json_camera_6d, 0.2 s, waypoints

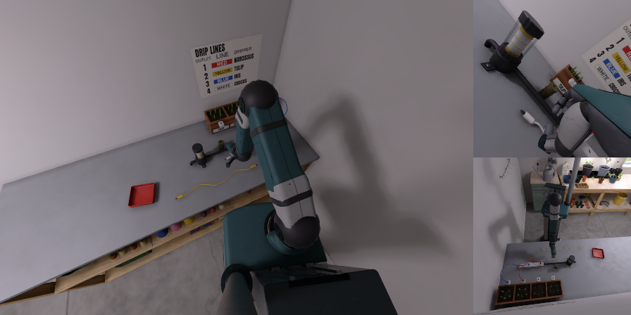R -27 -23 967, 4 38 92, -48 -81 35, 13, tips 17 27 106, 17 67 108, 6 44 74. Base. Camera 1742, 0 -52 -85
{"arm": {"position": [-0.027, -0.023, 0.967], "rotation": [-0.878, 0.456, -0.145, -0.477, -0.805, 0.352], "gripper": 0.013, "thumb": [0.017, 0.027, 0.106], "index": [0.017, 0.067, 0.108], "middle": [0.006, 0.044, 0.074]}, "base": [0.000, 0.000, 0.000]}

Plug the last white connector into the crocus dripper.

{"arm": {"position": [-0.033, -0.024, 0.968], "rotation": [-0.862, 0.485, -0.144, -0.503, -0.787, 0.357], "gripper": 0.014, "thumb": [0.017, 0.027, 0.106], "index": [0.017, 0.067, 0.108], "middle": [0.006, 0.044, 0.074]}, "base": [0.000, 0.000, 0.000]}
